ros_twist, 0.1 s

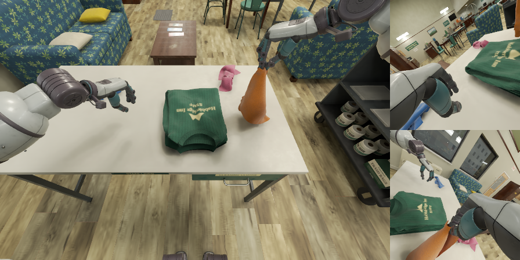R 712 -254 1098, 11 15 -98, 52 84 18, 0, tips 21 48 154, 31 64 155, 6 61 153. L 665 287 940, 16 -7 -98, -92 34 -18, 26, tips 21 -35 153, 30 -81 155, 6 -81 155. Base. Head 0 55. Camera 193 0 1421, 57 0 -82, 0 -100 0

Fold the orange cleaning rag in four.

right_twist: {linear: {x: 0.014, y: 0.038, z: 0.142}, angular: {x: 0.14, y: -0.06, z: -0.64}}
right_gripper: {position: 0.000}
right_thumb: {thumb_x: 0.000, thumb_y: 0.000, thumb_z: 0.000}
right_index: {index_x: 0.000, index_y: 0.000, index_z: 0.000}
right_middle: {middle_x: 0.000, middle_y: 0.000, middle_z: 0.000}
left_twist: {linear: {x: 0.000, y: 0.000, z: 0.000}, angular: {x: 0.00, y: 0.00, z: 0.00}}
left_gripper: {position: 0.026}
left_thumb: {thumb_x: 0.000, thumb_y: 0.000, thumb_z: 0.000}
left_index: {index_x: 0.000, index_y: 0.000, index_z: 0.000}
left_middle: {middle_x: 0.000, middle_y: 0.000, middle_z: 0.000}
cmd_vel: {linear: {x: 0.000, y: 0.000}, angular: {z: 0.00}}
head: {pan: 0.00, tilt: 0.00}
